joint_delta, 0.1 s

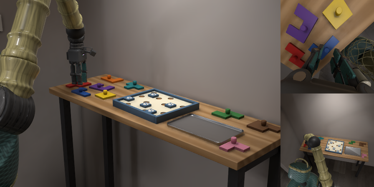R joints 149 -13 31 99 -9 -48 108, 660 147 71, 1 -1 -100, -94 -35 0, 32. Torso joints 481. Base. Camera -530 -1276 597, 71 63 -31, 66 -75 -1

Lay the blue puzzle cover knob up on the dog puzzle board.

R481493494504494523498500 T499 B500500500
